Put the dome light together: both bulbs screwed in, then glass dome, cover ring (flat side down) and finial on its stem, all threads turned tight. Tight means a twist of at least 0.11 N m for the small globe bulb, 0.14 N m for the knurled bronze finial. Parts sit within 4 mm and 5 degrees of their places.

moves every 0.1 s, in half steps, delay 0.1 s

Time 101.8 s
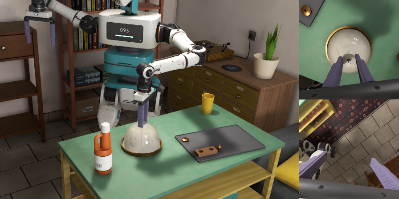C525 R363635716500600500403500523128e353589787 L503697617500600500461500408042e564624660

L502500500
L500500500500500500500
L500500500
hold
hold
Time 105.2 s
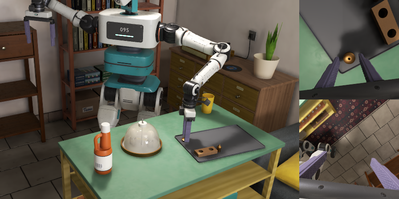C525 R363635716500600500403500523128e353589787 L558722632500600500502500400056e600627687

L500510500
L500510500
L500506500
hold
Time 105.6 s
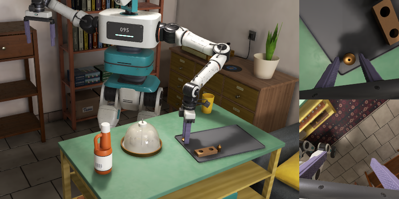C525 R363635716500600500403500523128e353589787 L558725632500600500502500400056e600627687

hold
L500500500500500500475
hold
hold
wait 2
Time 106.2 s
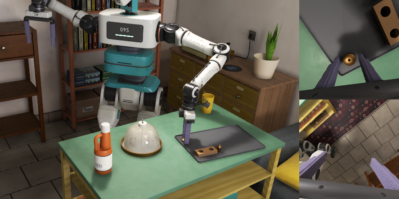C525 R363635716500600500403500523128e353589787 L558725632500600500502500400043e600628687

hold
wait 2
L500486498
L498470498
L488446497
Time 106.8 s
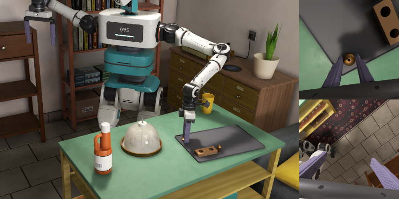C525 R363635716500600500403500523128e353589787 L558724632500600500502500400035e600627687

L476428496
L459422490
L443424484
L434430481e470484461
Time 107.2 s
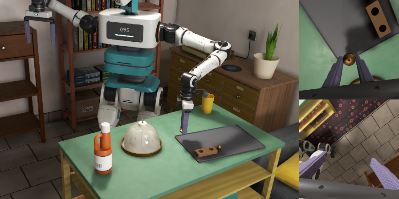C525 R363635716500600500403500523128e353589787 L552709631500600500502500400035e600624687

L426438480e461484454
L422444478e457486453
L418450477
L416456475
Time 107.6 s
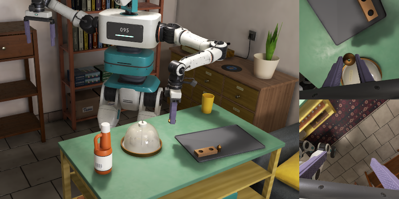C525 R363635716500600500403500523128e353589787 L536695626500600500502500400035e592621677

L412460475
L410466475
L412474477
L422488478
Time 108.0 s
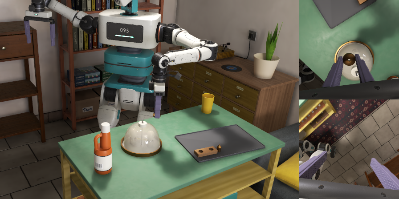C525 R363635716500600500403500523128e353589787 L517686621500600500502500400035e577619666

L438502481e446494476
L465516490
L488522497
L498516500
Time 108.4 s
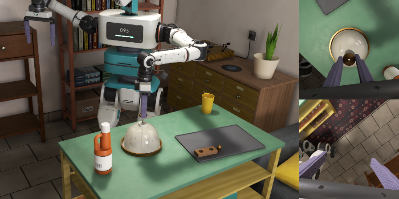C525 R363635716500600500403500523128e353589787 L503686617501600500502500400035e565618660

hold
hold
hold
hold
L502504498
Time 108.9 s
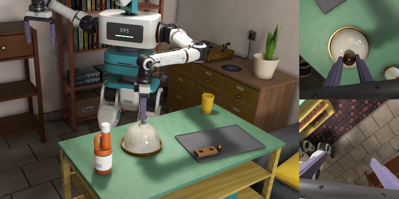C525 R363635716500600500403500523128e353589787 L503688617500600500502500400035e565619660

L500510498
L500512500
L500510500
L500510500
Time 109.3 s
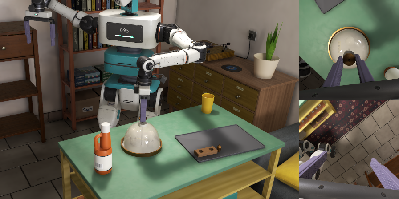C525 R363635716500600500403500523128e353589787 L503690617500600500502500400035e565620660

L500510500
L500510500
L500508500
L500508500
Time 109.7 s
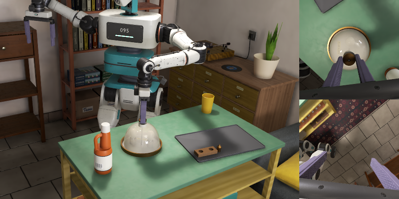C525 R363635716500600500403500523128e353589787 L503692617500600500502500400035e565621660

L500510500
L500510500
L500510500
hold
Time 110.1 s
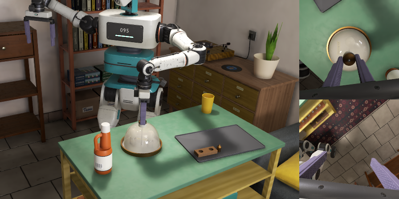C525 R363635716500600500403500523128e353589787 L503694617500600500502500400035e564622660

hold
L500500500500500500519
hold
hold
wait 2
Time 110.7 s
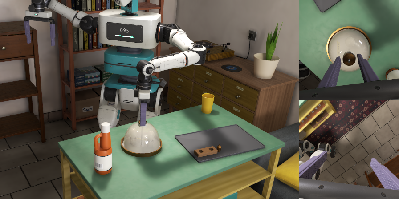C525 R363635716500600500403500523128e353589787 L503694617500600500502500400054e564622660

hold
hold
L500484500
L504470500
L524460499
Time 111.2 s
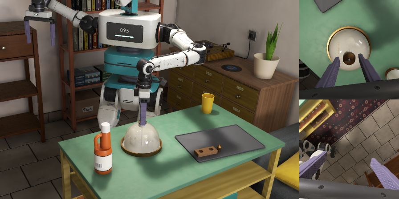C525 R363635716500600500403500523128e353589787 L503692617500600500502500400054e565622660

L549460495
L575474494500498500500
L595490494e563490531
L603502493502498500500e565496537
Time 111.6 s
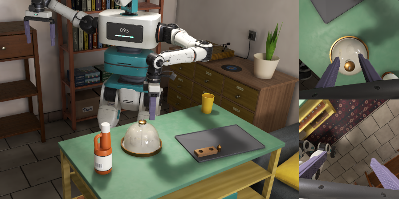C525 R363635716500600500403500523128e353589787 L516685616500600500503500400054e572619663

L603510493500498500500e559498536
L603516493500498500500
L603518493500498500500
L603522493500496498500
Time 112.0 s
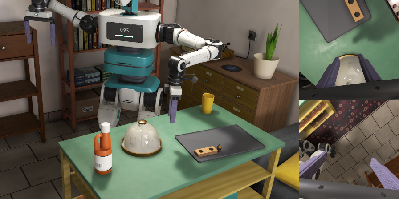C525 R363635716500600500403500523128e353589787 L539687614499600500505500400054e586618672

L601526492
L599528492500498500500
L599532494500498500500
L599534494
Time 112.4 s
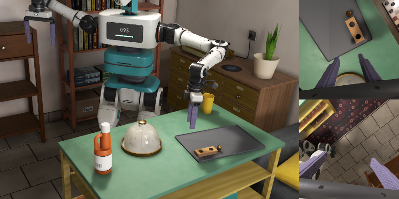C525 R363635716500600500403500523128e353589787 L562693613500600500507500400054e594620679

L599536492500498498500
L595538492e510506515
L591544493498498500500e507502507
L581550494498496500500e502510502
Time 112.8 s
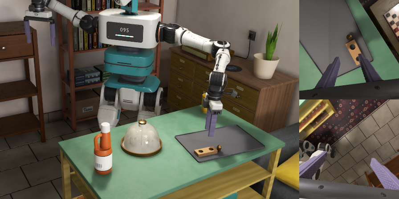C525 R363635716500600500403500523128e353589787 L584702611500600501508501400054e598622684

L565552495
L536546498
L512534499
L502516498
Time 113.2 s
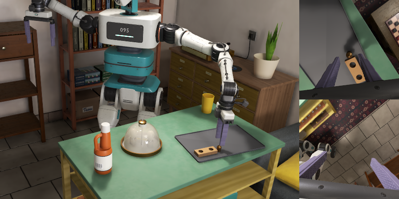C525 R363635716500600500403500523128e353589787 L595713611499600500509500400054e597625683

L500504500
hold
hold
hold
L500504500
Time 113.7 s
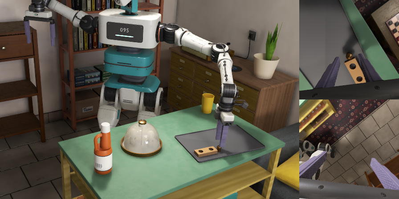C525 R363635716500600500403500523128e353589787 L595714611500600500509500400054e597626683

L500510500
L500512500
L500510498
L498508498
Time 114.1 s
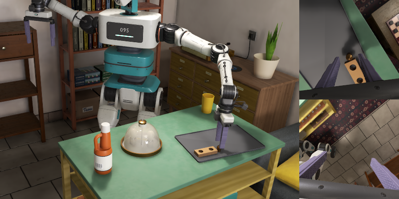C525 R363635716500600500403500523128e353589787 L596716611500600500509500400054e597627683

L498510500
L500510500
L500510500
L500510500
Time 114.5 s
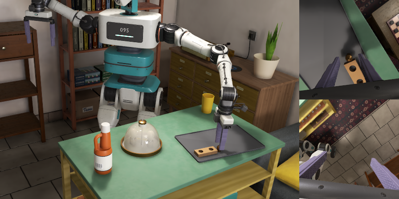C525 R363635716500600500403500523128e353589787 L595718610500600500509500400054e596628682

L500510500
L500510500
L500508500
L500508500
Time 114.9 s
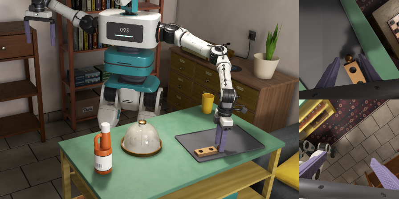C525 R363635716500600500403500523128e353589787 L595720610500600500509500400054e595629682

L500510500
L500512500
L500510500
hold
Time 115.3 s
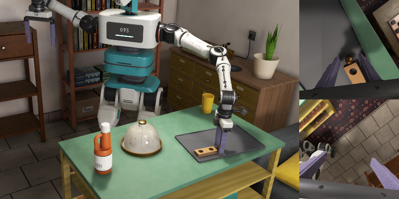C525 R363635716500600500403500523128e353589787 L595722611500600500509500400054e595630681

hold
L500500500
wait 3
L500500500500500500460
L500500500500500500460
L500500500500500500460
hold
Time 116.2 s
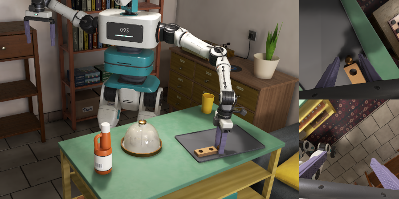C525 R363635716500600500403500523128e353589787 L595723611500600500509500400046e595630681

L500500500500500500465
hold
hold
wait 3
L500486500
